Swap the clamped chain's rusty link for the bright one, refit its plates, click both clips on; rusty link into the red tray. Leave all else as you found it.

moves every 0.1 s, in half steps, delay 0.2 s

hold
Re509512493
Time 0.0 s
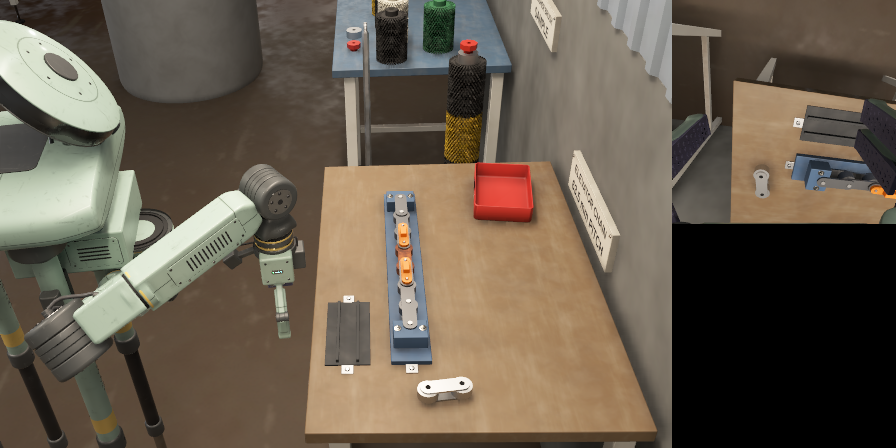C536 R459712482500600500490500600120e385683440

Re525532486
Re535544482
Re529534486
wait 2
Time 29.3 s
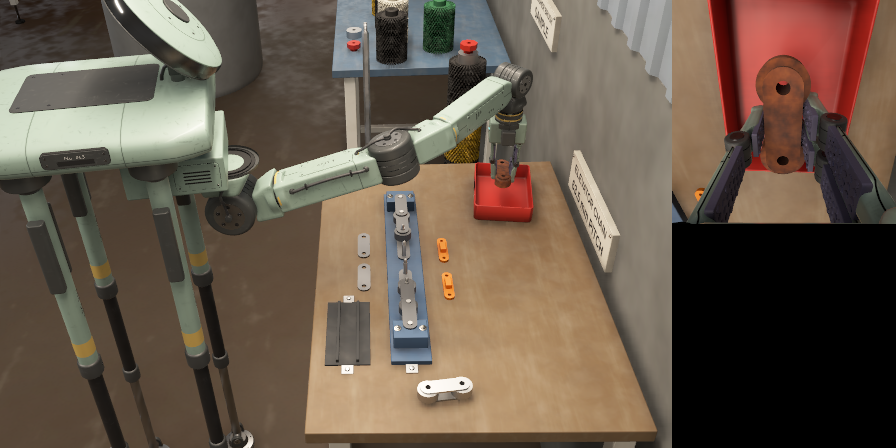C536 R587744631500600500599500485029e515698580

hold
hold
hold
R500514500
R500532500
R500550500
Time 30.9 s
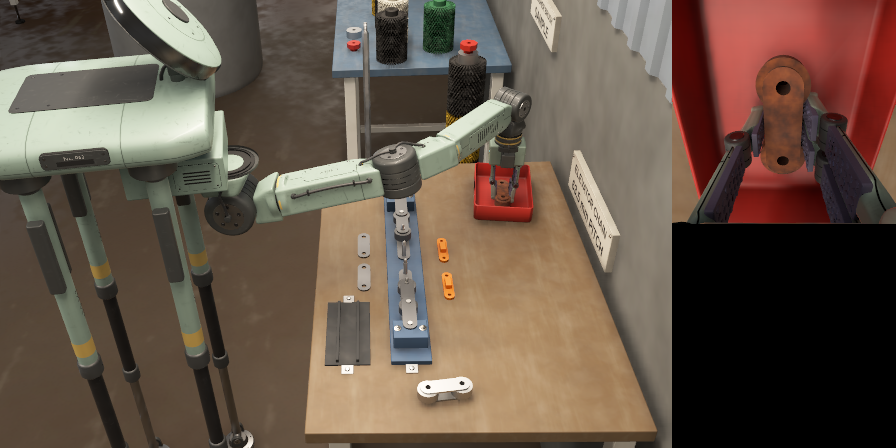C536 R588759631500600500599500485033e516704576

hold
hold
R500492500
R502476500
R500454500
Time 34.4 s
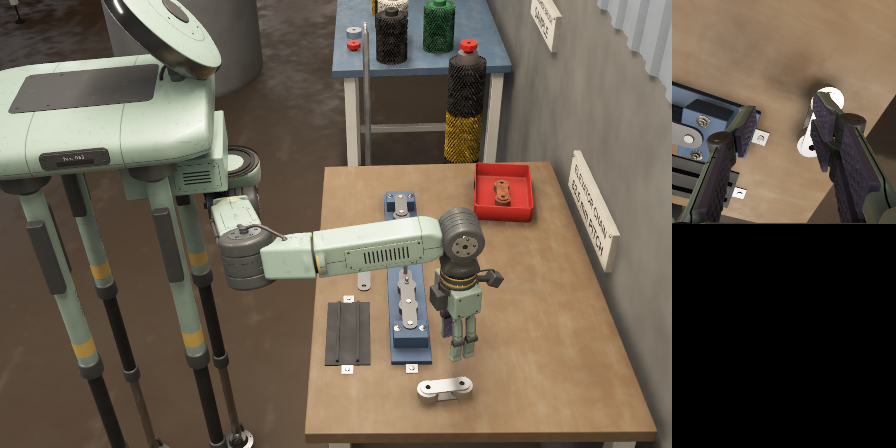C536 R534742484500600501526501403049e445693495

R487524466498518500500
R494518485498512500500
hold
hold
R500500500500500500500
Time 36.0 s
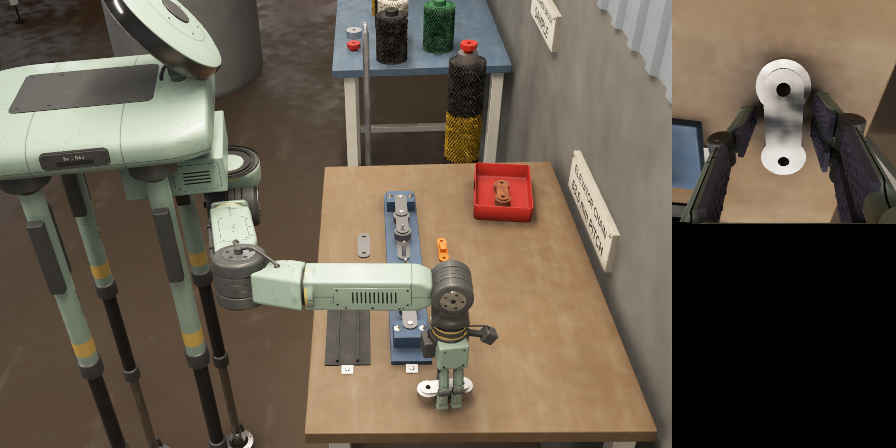C536 R530760475500600500509500400049e441701492

R500500500500500500460
R500500500500500500460
R500500500500500500460
R500500500500500500460
R500500500500500500465
hold
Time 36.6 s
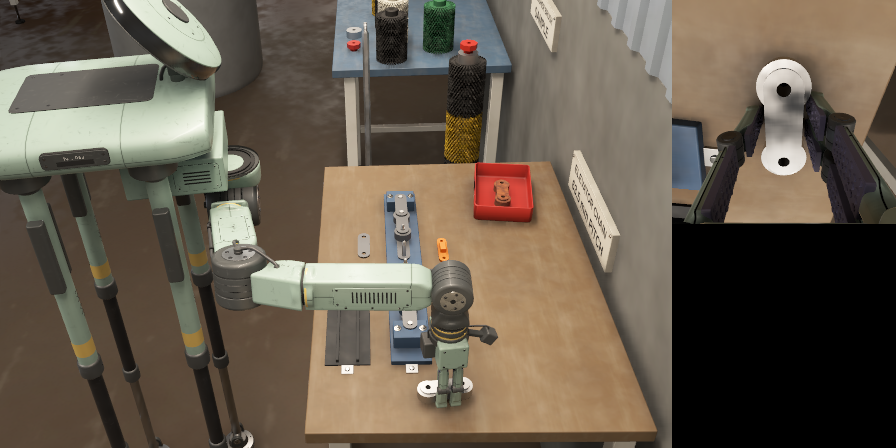C536 R530759475500600500509500400030e441700492

hold
hold
R500494500
R500482500
R499462504500494500500
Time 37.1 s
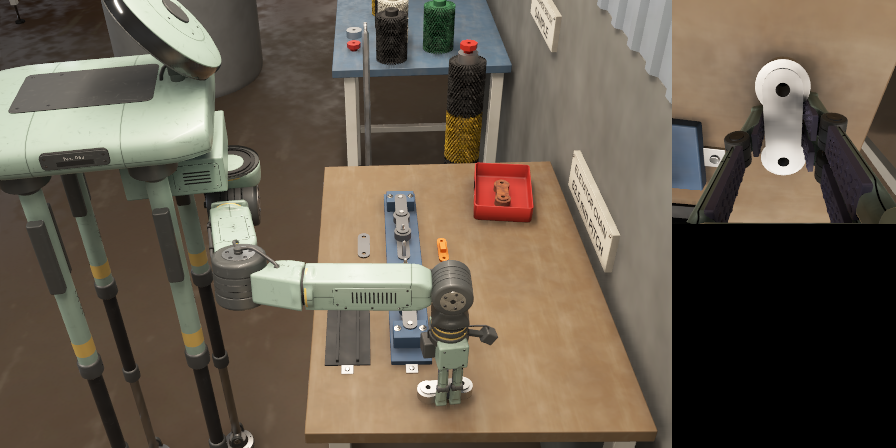C536 R530759475500600500509500400029e441700492

R498442514500486500500
R496430536500474500500
R493434566500464500500
R489446589500458500500
R487466603500458500500
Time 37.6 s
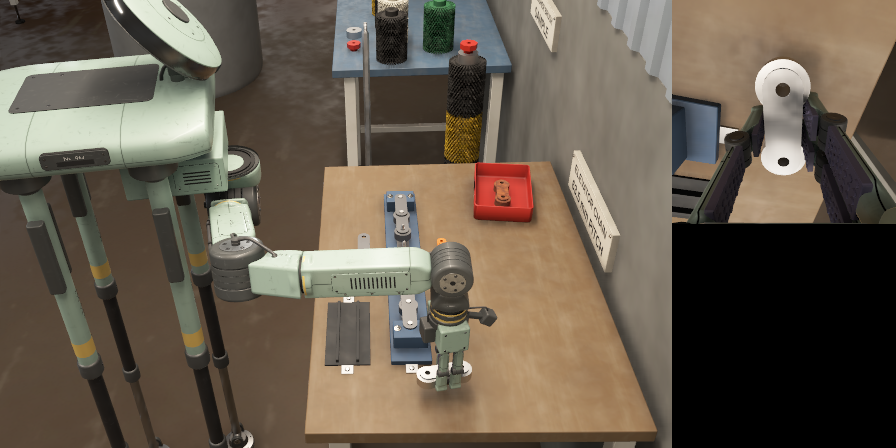C536 R530748481500600500522500402029e440694493

R488482610502458500500
R489492614502456502500
R488498611502456502500
R487498615502456500500
R487498615502456500500
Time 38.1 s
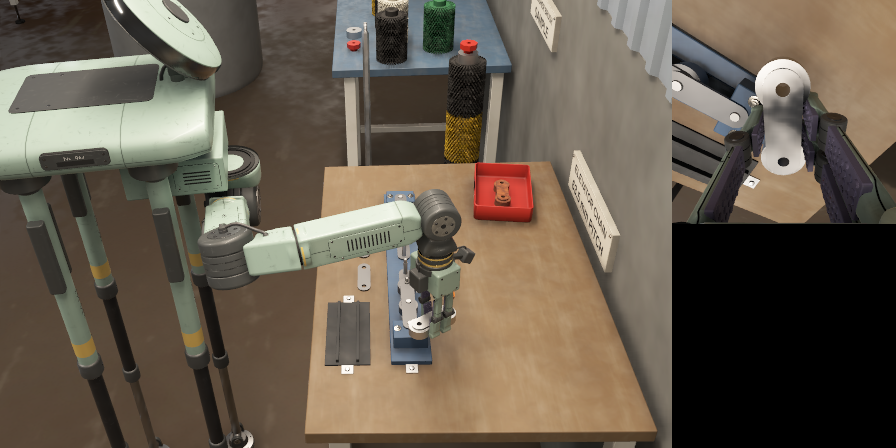C536 R527741508500600499557499418029e438691494

R488498610502458500500
R490498612502456500500
R488498613500456500500
R488498613500458500500
R488498613502456500500
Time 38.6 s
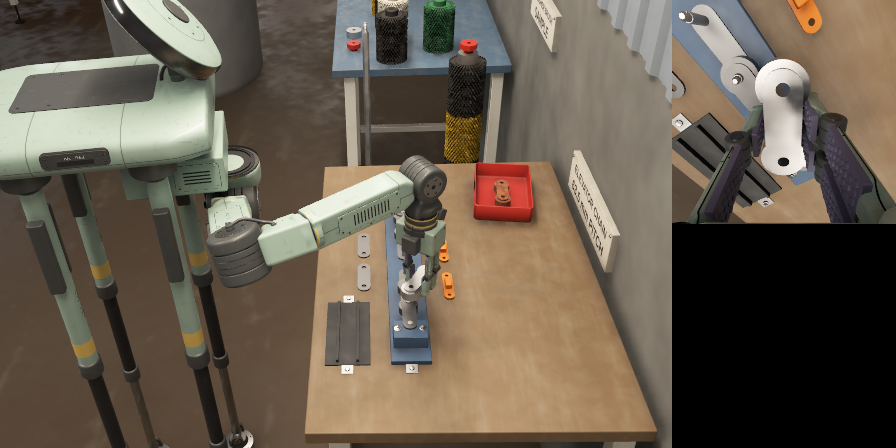C536 R524742537500600500584500446029e445690496

R489498602502458500500
R492500588502458500500
R494502564500462500500
R496506540500468500500
R496508522500478500500
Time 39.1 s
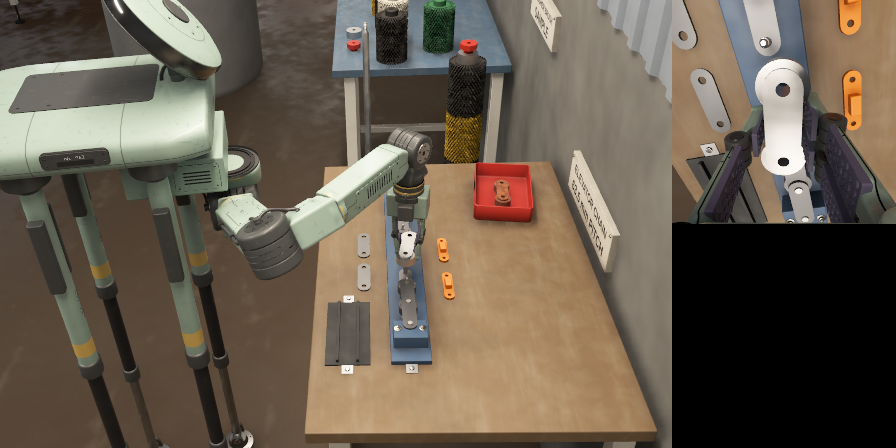C536 R521742563500600500598500482029e458690500

hold
hold
hold
hold
R500500500
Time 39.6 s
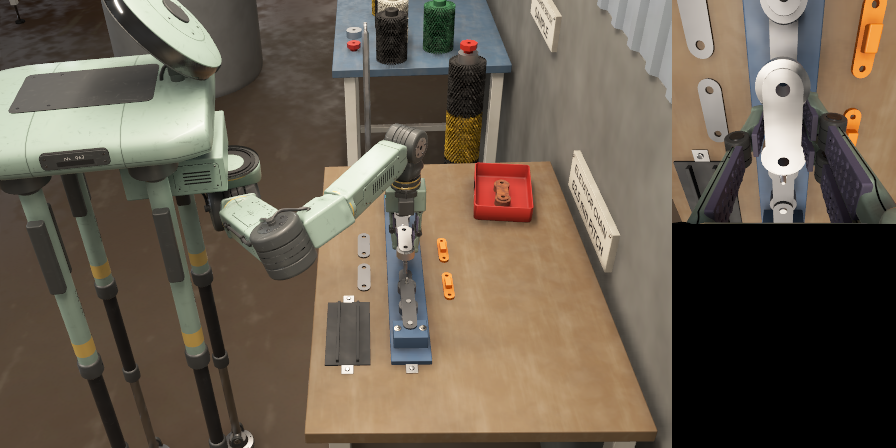C536 R520744567500600500600500495029e460691500

R502506500500502500500
R500512500
R500516500
R500522498
R500528500
R500532500
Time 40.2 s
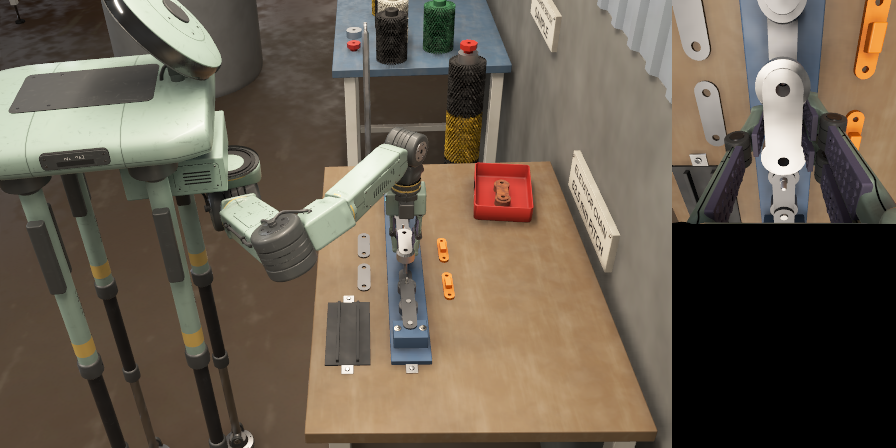C536 R520747567500600500600500494029e461693500

R500536500
R500526500
R500518500
hold
hold
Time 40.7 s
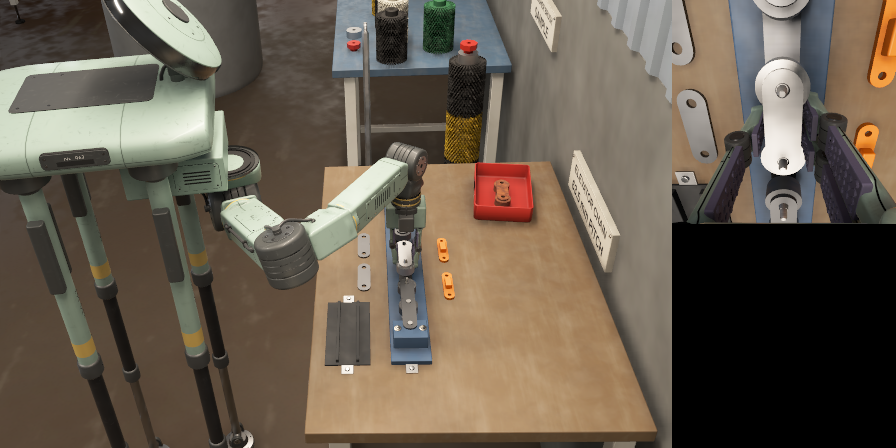C536 R520755567500600500600500494029e461696499

R500498500
hold
hold
hold
R500500500500500500518
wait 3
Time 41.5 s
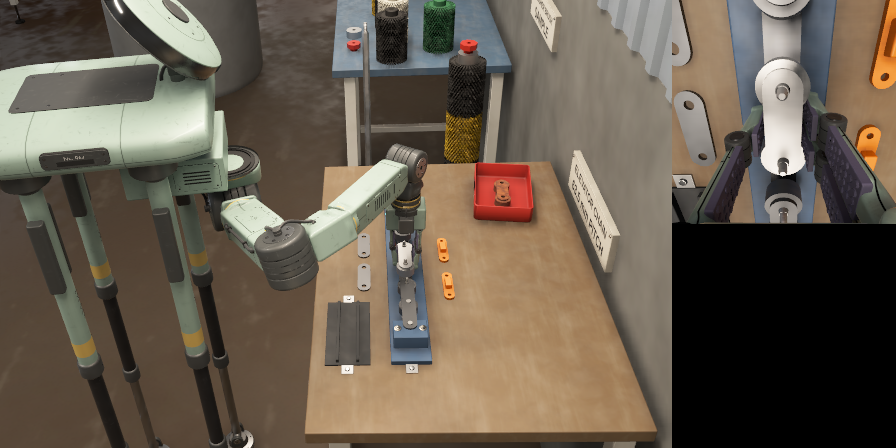C536 R520755567500600500600500494031e462696499

hold
hold
hold
R500492500
R500480500
R500460498
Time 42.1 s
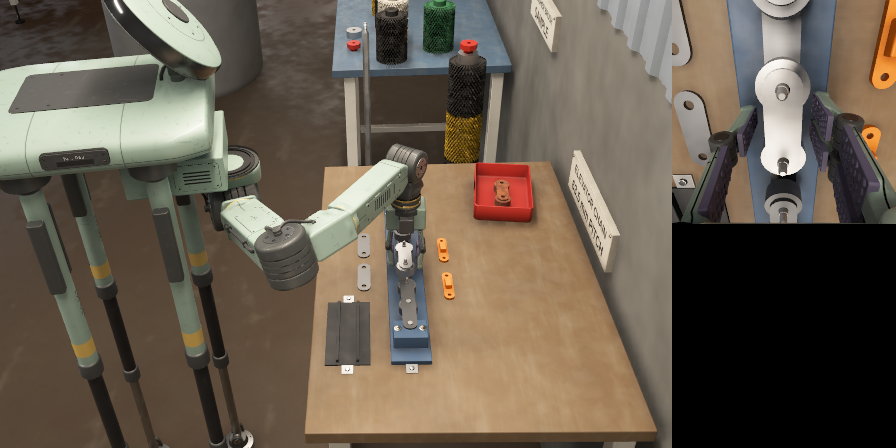C536 R520755567500600500600500494047e461696499

R498444500
R481446519
R461460542
R441480561
R434496570
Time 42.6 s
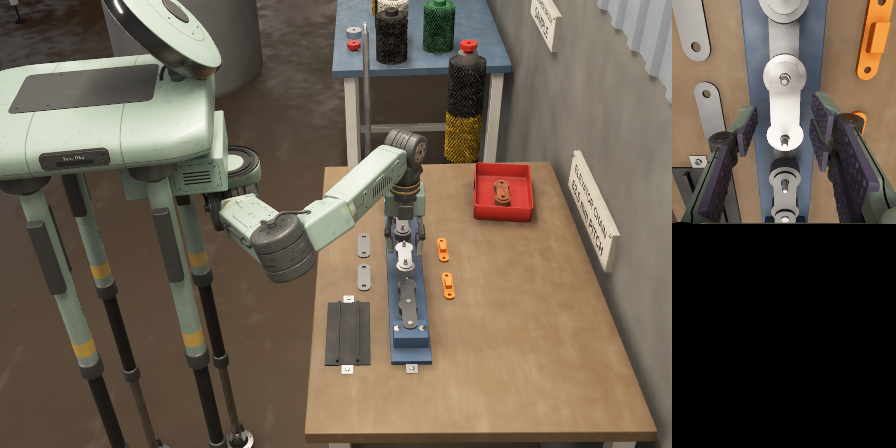C536 R518744570500600500600500494047e461690500

R431512572e526494514
R434524570e544520513
R451538553e541528509
R468546533502498502500e527518506
R483542516e514514502
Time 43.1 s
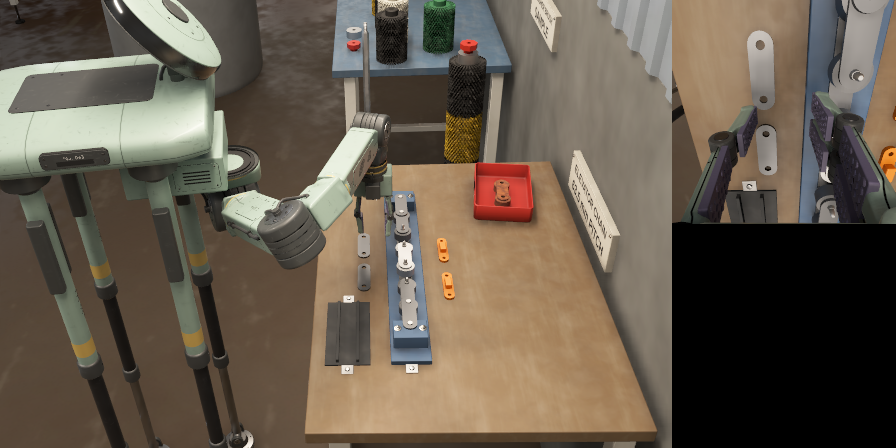C536 R501746587501600499600499494047e468690504

R493532507
R500518502
hold
hold
hold
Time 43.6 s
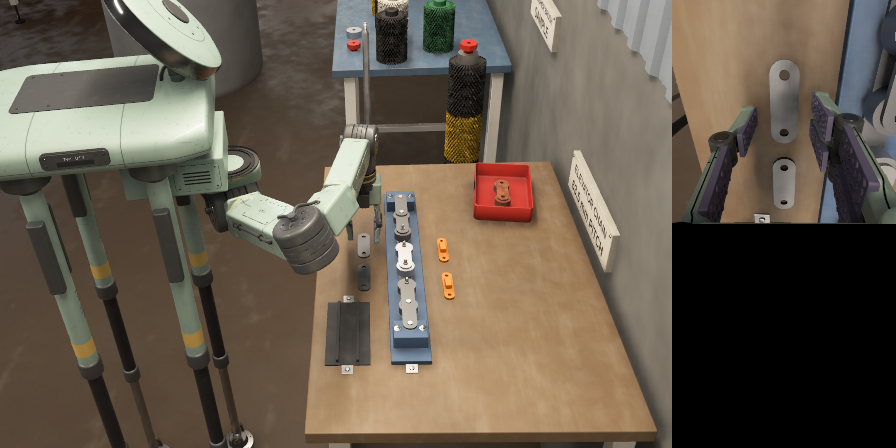C536 R498754590500600500600500495047e470692504

R500512500500500500491
R500526500
R500530500
R500524500
R500512500
R500504500
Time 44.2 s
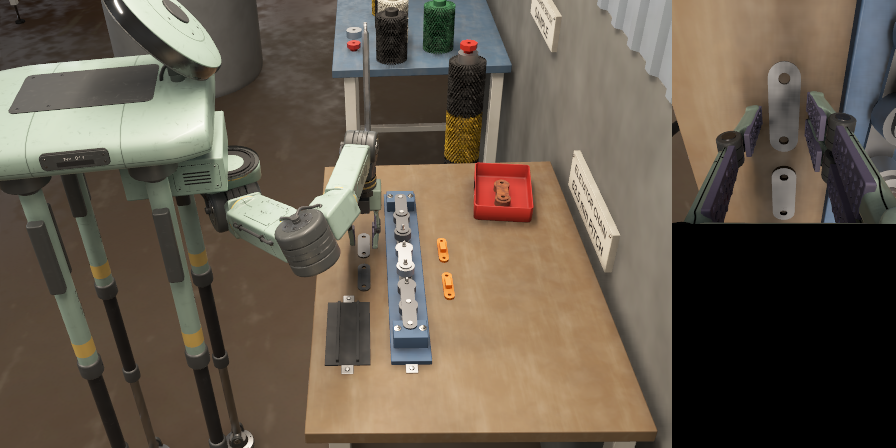C536 R498759590500600500600500495038e471694504

hold
hold
R500502500500500500461
hold
hold
hold
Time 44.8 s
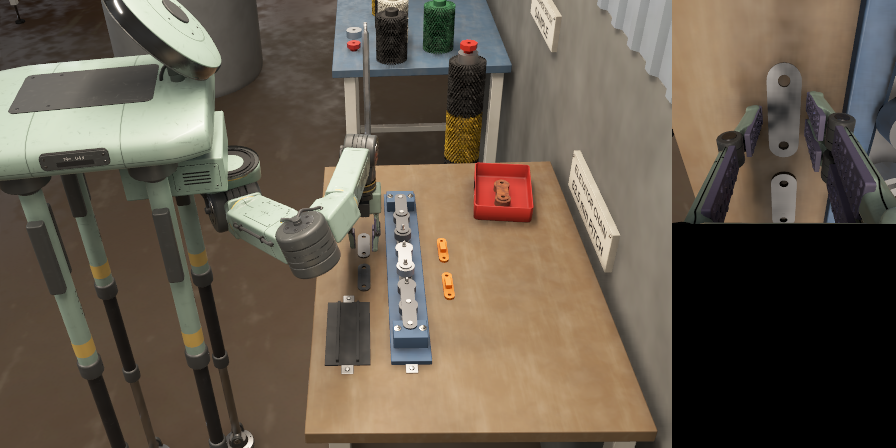C536 R498760590500600500600500495036e471694504

hold
hold
hold
hold
R500494500
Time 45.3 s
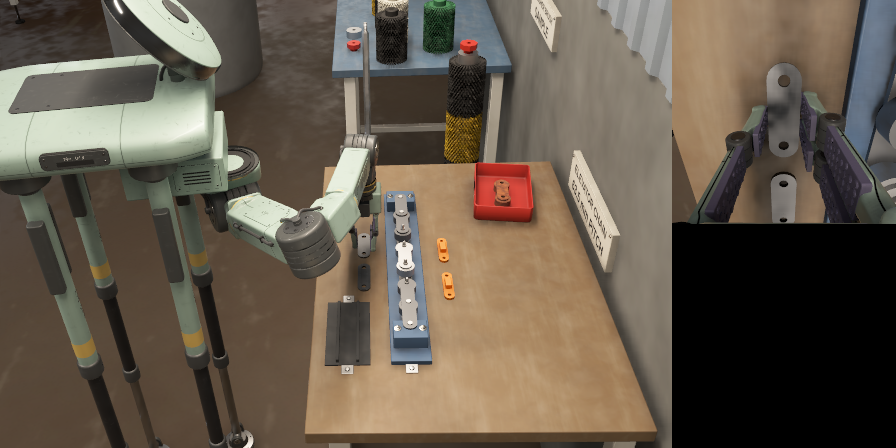C536 R498760590500600500600500495028e471694504

R500482500
R504460499
R513438496
R536430488
R566434478
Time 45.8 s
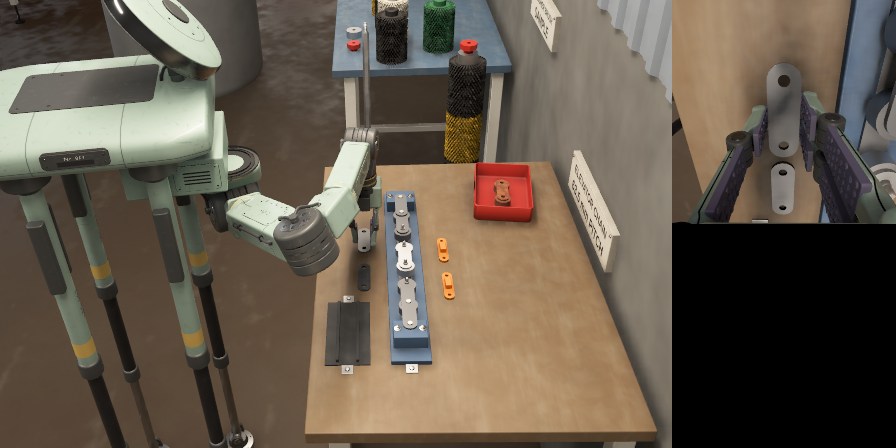C536 R499752590500600500600500495027e470692504

R586450471
R585476473
R568498479
R545510487
R524512492
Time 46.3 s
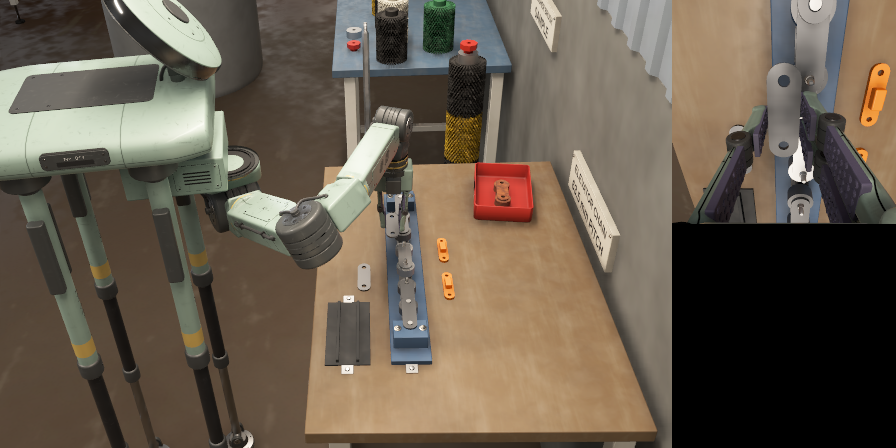C536 R518742584499600500600501495027e473691506

hold
R502502500
hold
hold
R500504500
R500510502
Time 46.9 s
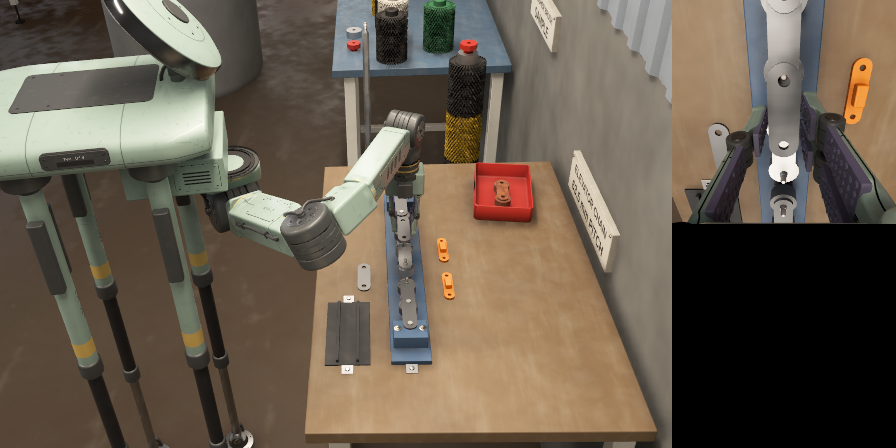C536 R521743583500600500600500495027e473692507

R500516502
R500520500
R500520498
R500518500
R500510502
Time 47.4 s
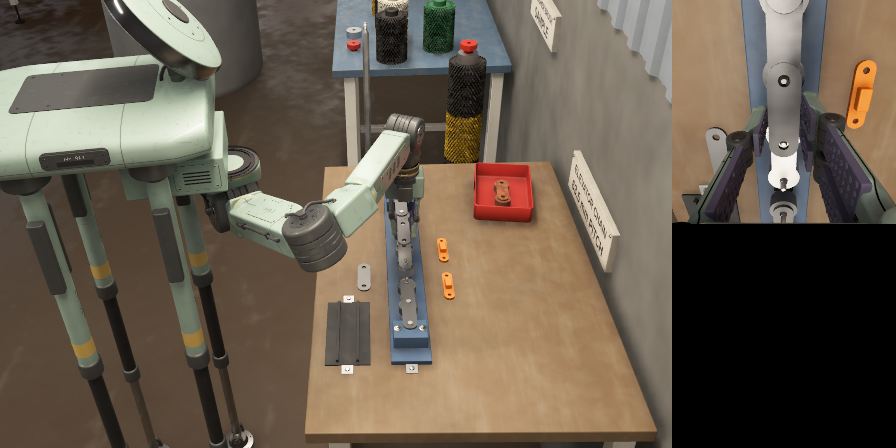C536 R521747583500600500600500495027e474693506

hold
R500500500
hold
R500500500500500500511
hold
hold
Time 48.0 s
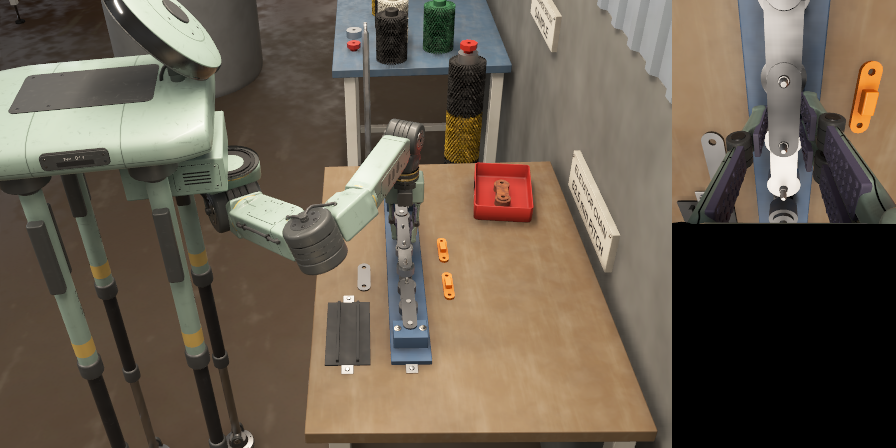C536 R521749583500600500600500495028e474694506

hold
hold
R500488500
R496476497
R479468480
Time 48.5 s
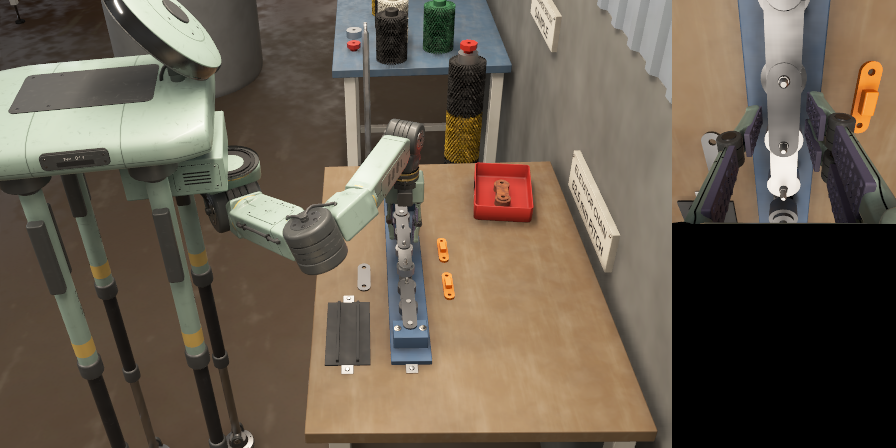C536 R521748583500600500600500495039e474694506

R456470460
R437482441
R426496433
R424514433
R429526438
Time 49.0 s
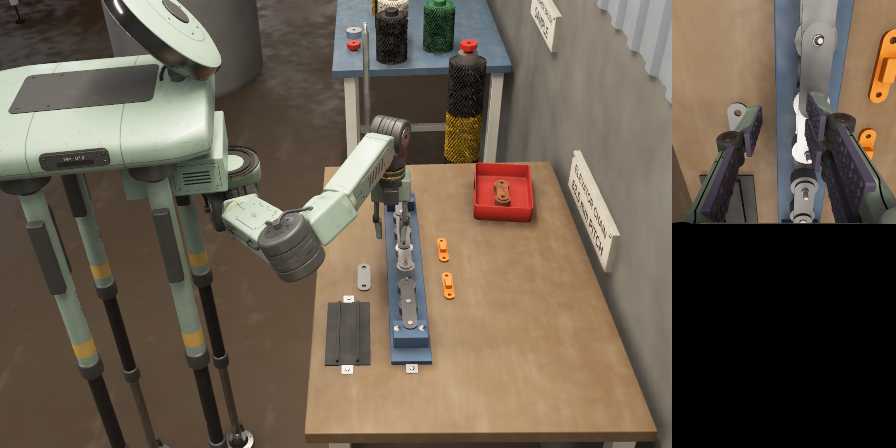C536 R509743572500600500600500495039e458694498

R445540452
R466546470
R484542485
R495530495
R500516500
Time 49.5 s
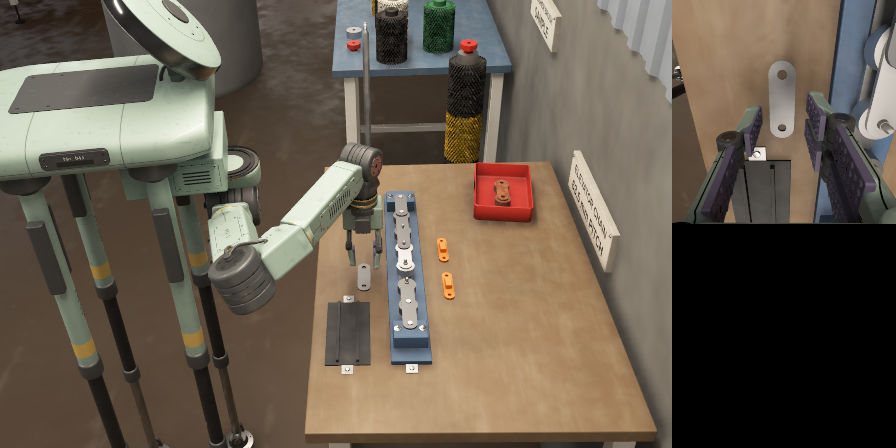C536 R497752561500600500600500495039e441703491

hold
hold
hold
R500514500
R500528500
R500530500
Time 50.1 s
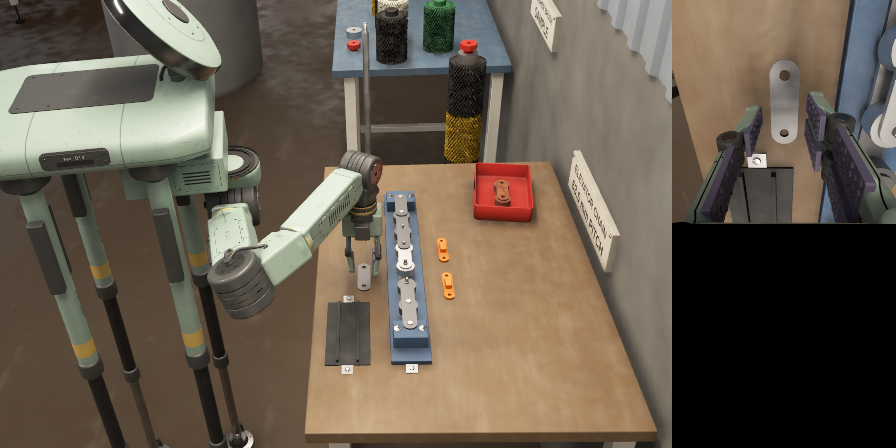C536 R497754561500600500600500495039e441705491

R500522500
R500512500
hold
hold
R500502500500500500461
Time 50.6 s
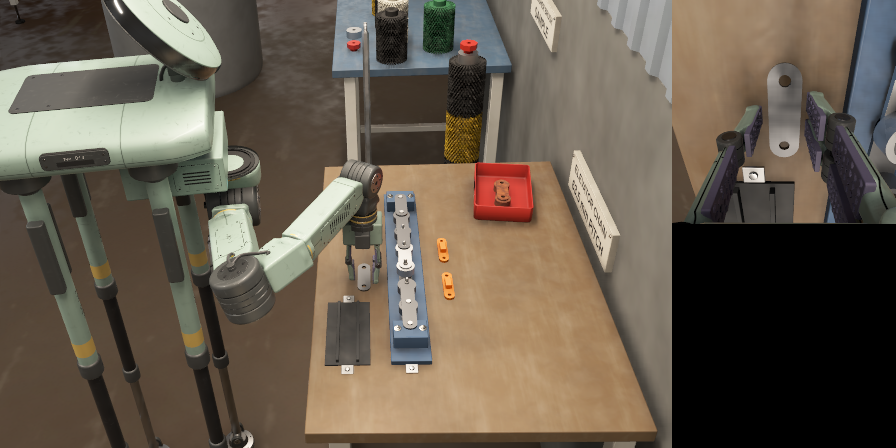C536 R497760561500600500600500495038e441707491

hold
hold
hold
hold
hold
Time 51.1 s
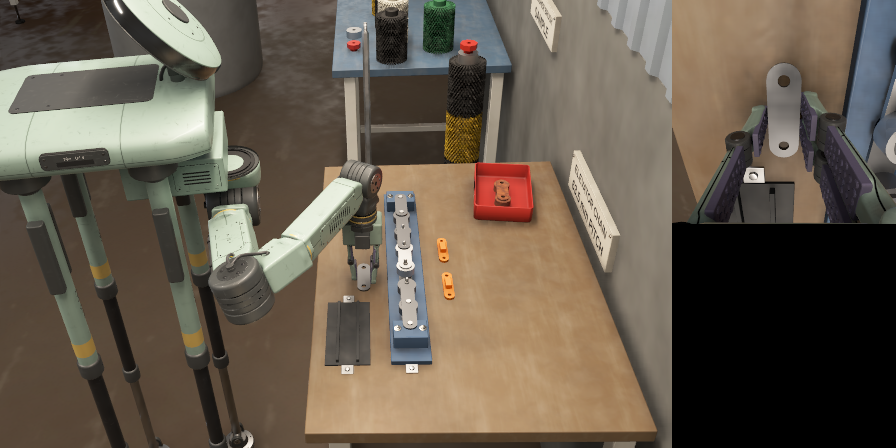C536 R497760561500600500600500495028e441707491

hold
hold
R500494500
R500482500
R506460499
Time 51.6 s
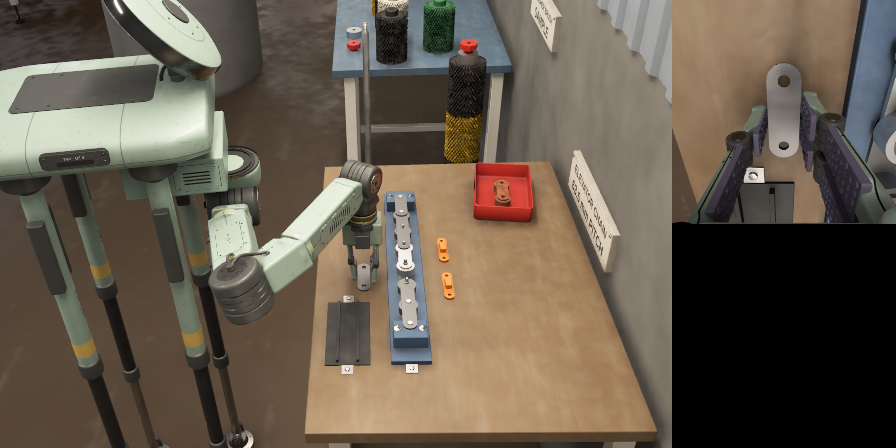C536 R497760561500600500600500495027e441707491

R513438494
R535428483
R566434470
R585452461
R583480463e528466515
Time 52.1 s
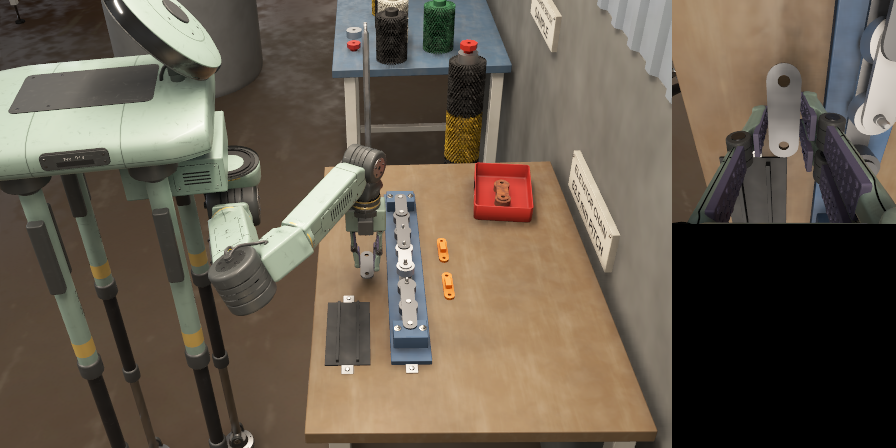C536 R502746559500600500600500495027e445700492

R568498471e516460515
R544508479e509478508
R522512489
R509508495
R502504498
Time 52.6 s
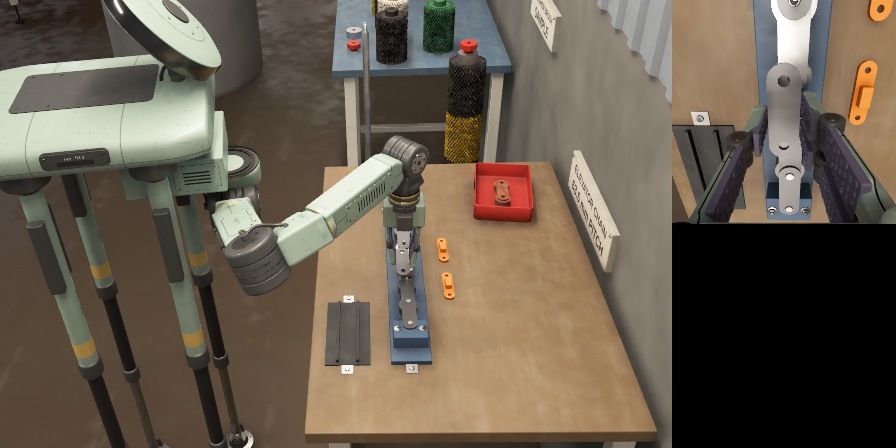C536 R519743552499600500600501495027e450695495

hold
hold
R500504500
R500510500
R500516500
R500518500
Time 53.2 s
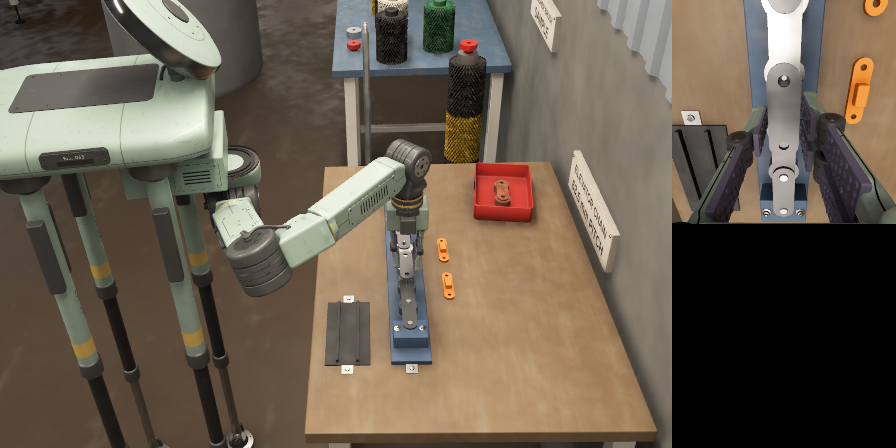C536 R519744551500600500600500495027e450696495

R500520500
R500518500
R500510500
hold
hold
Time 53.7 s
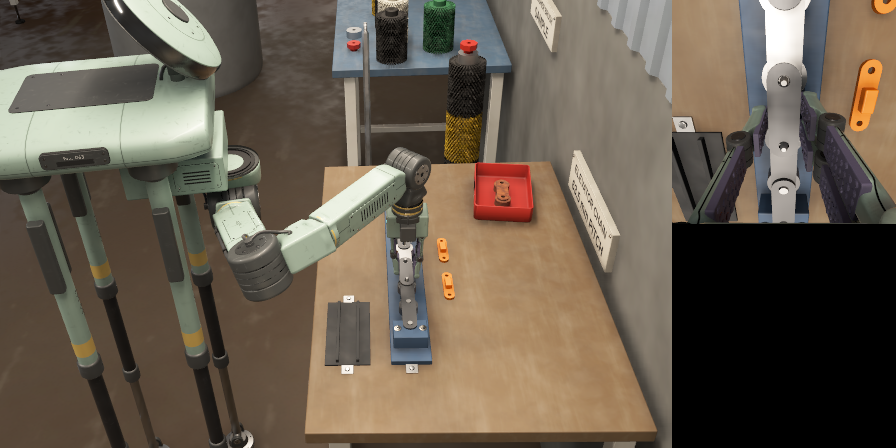C536 R519749551500600500600500495027e450698494

R500502500500500500510
R500502500500500500509
hold
hold
R500492500
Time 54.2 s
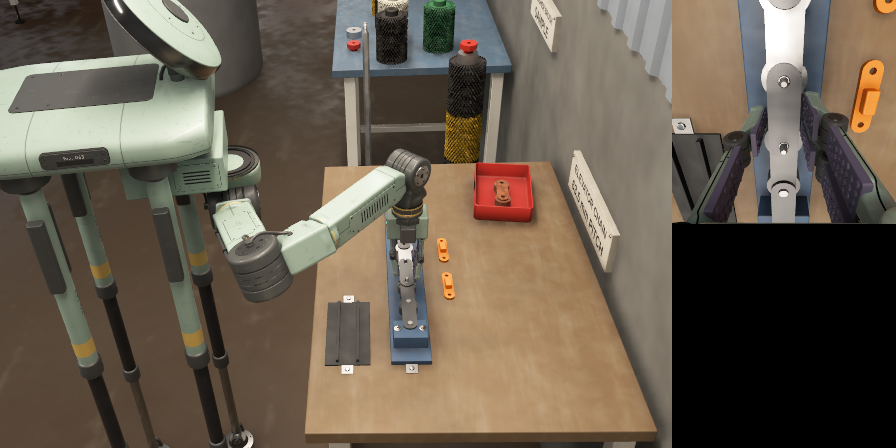C536 R519749551500600500600500495037e450698494

R500480500
R514470500
R543468499
R571478497
R592494497
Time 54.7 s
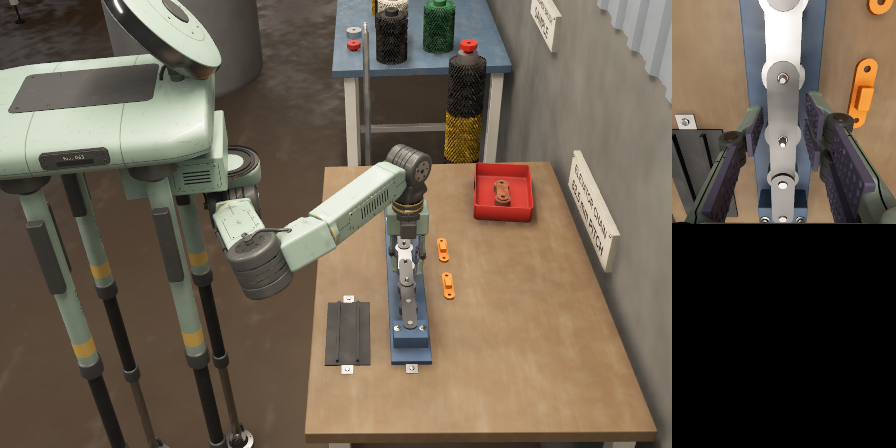C536 R521745551500600500600500495037e453696496

R590512496
R569530497
R543538499
R518532499
R504522499
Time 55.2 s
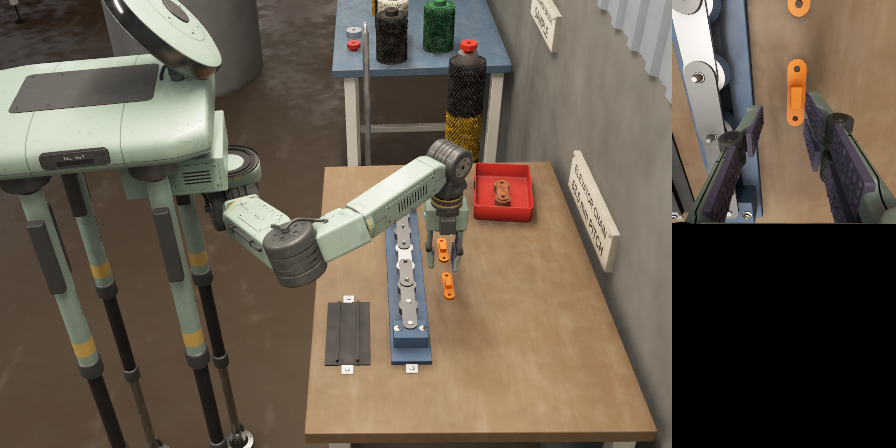C536 R541747551499600500600501495037e467697501

R498510500
hold
hold
hold
R502518500500500500487
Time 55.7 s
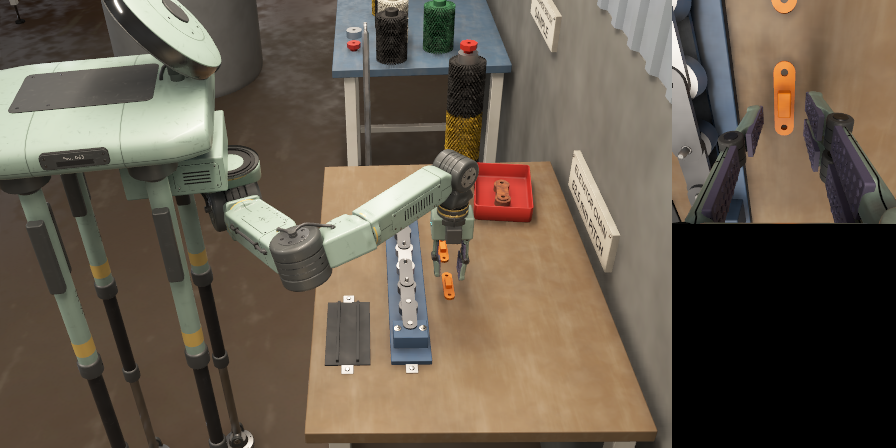C536 R542750550500600500600500495037e467699501

R502534500
R500540502
R500532502
R500516500
R500506500
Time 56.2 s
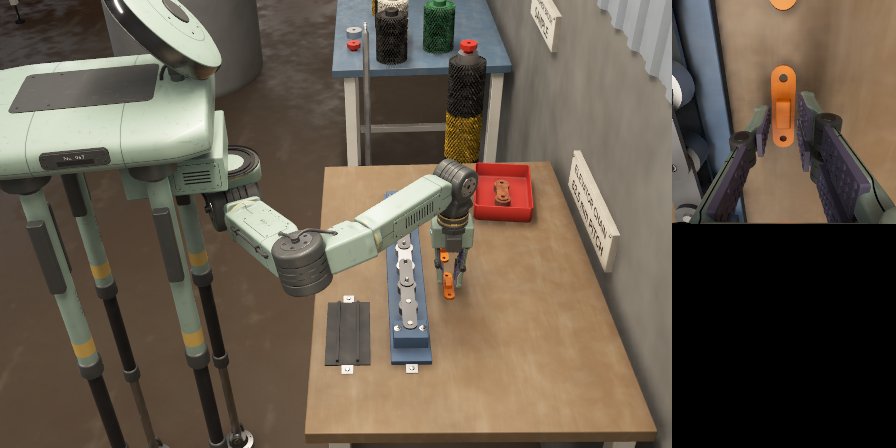C536 R542757551500600500600500495024e468702500

R500500500
hold
R500500500500500500476
hold
hold
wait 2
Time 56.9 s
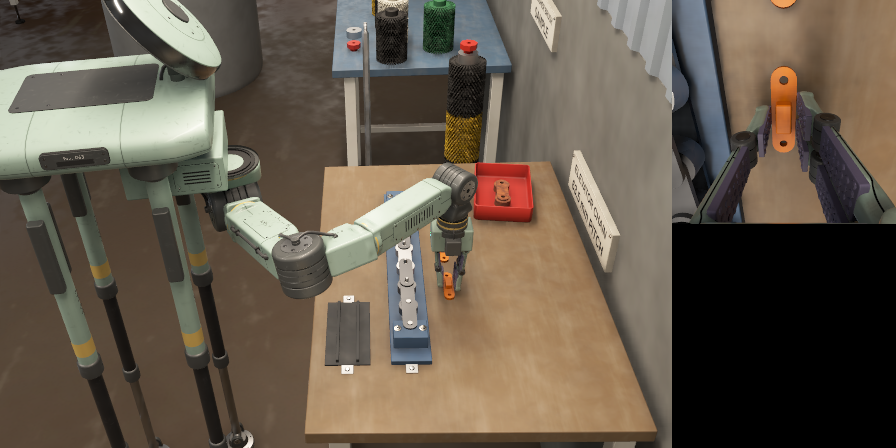C536 R542758551500600500600500495016e468702500

hold
hold
hold
R500496500
R500486500
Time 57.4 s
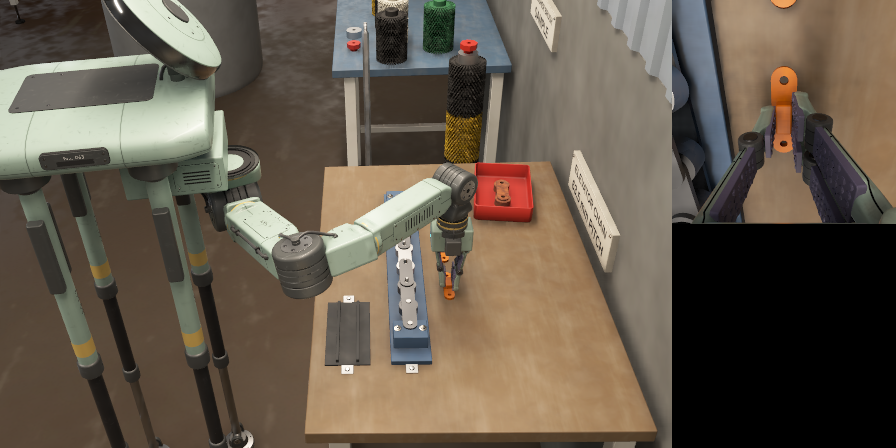C536 R542758551500600500600500495013e468702500

R498472500
R492450501
R480434501
R449432502
R421442501
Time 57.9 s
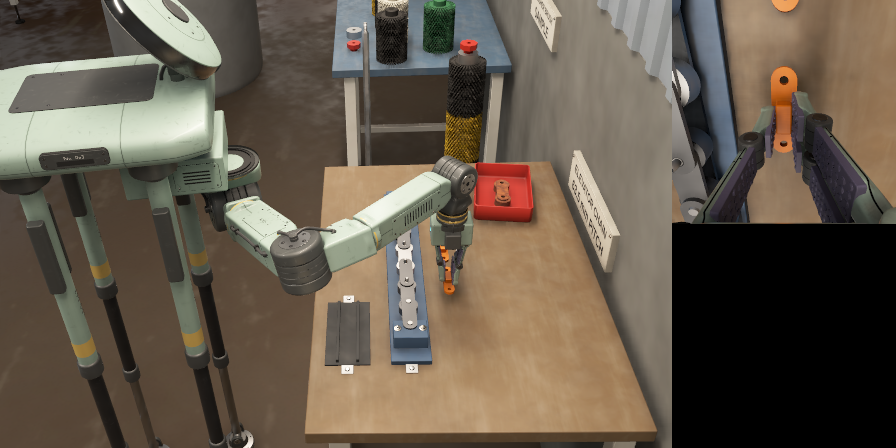C536 R541751551500600500600500495013e466698500

R410464504
R416486503
R441506502
R465512502
R484510501
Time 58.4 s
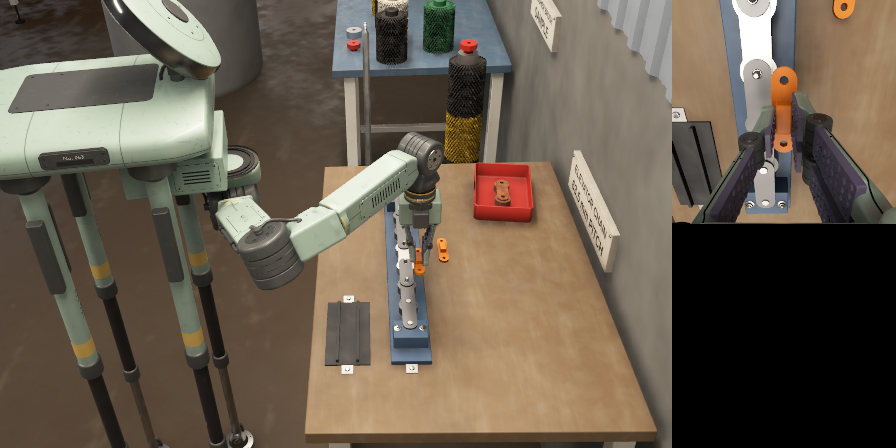C536 R522740551501600500600499495013e451694496

hold
hold
hold
R502506500
R502510498
R500514500
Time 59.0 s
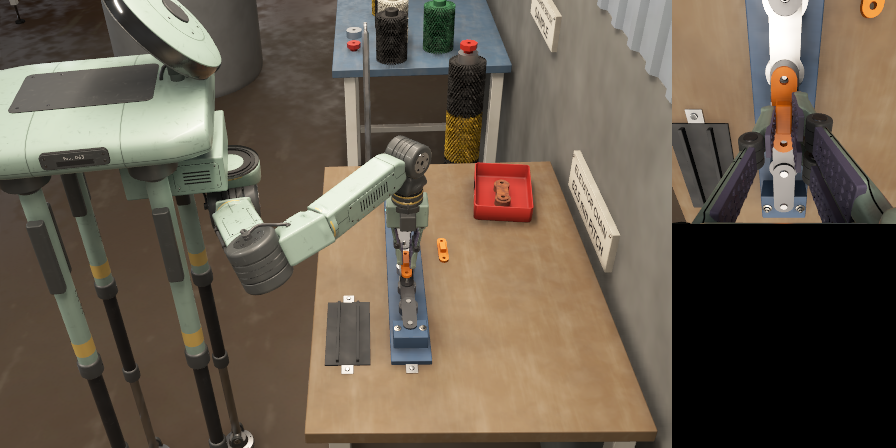C536 R519742551500600500600500495013e450695495

R500516500
R500518500
R500520500
R500520500
R500522500
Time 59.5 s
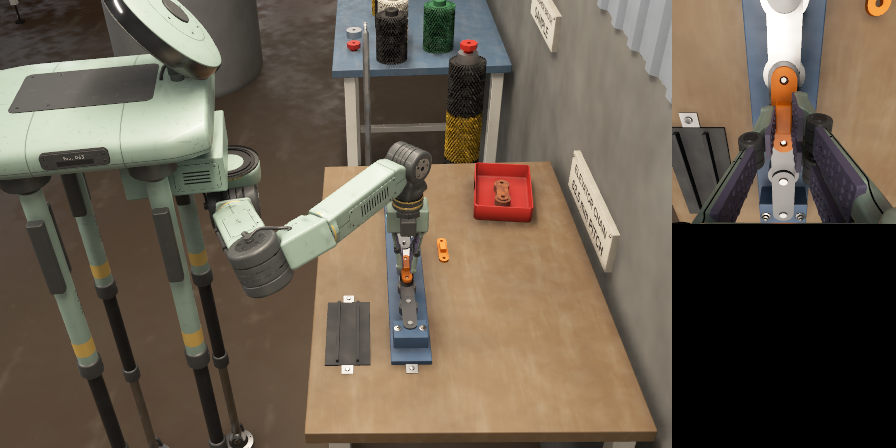C536 R519746551500600500600500495013e450697495

R500524500
hold
hold
R500510500
R500500500
R500498500
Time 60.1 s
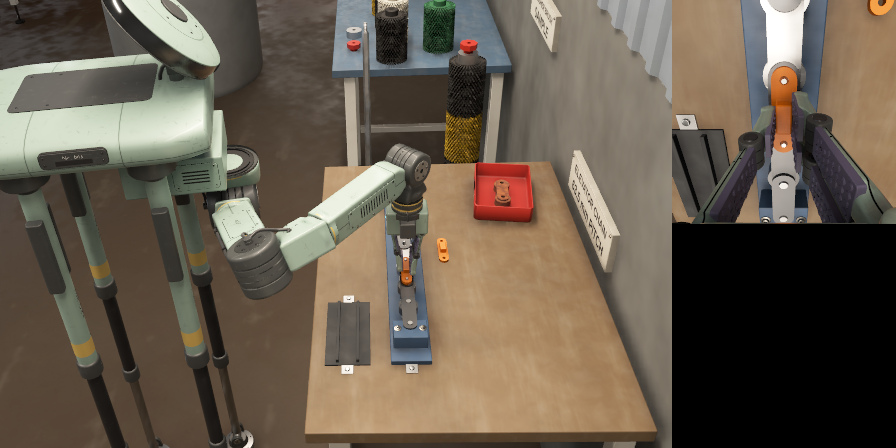C536 R519746551500600500600500495013e450697495

hold
hold
R500498500500500500511
hold
hold
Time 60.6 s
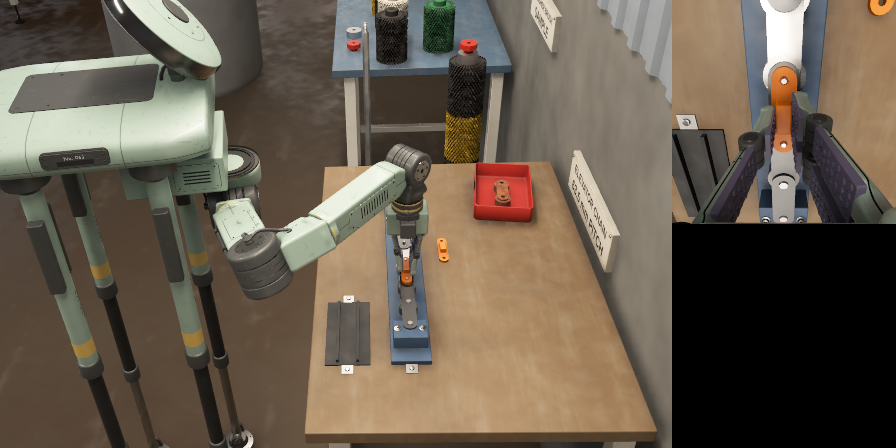C536 R519746551500600500600500495014e450697495

hold
R500494500
R500482500
R507474507
R518472523
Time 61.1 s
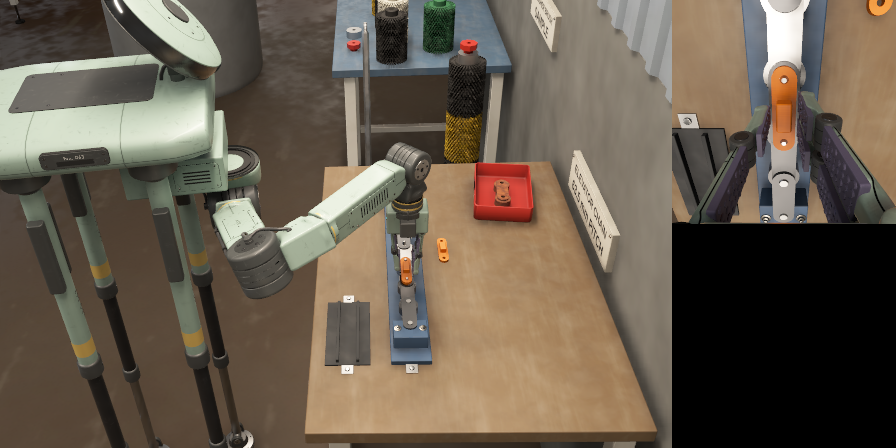C536 R519744551500600500600500495024e450696495

R534478542
R549488563
R559498574
R564502579
R562508577
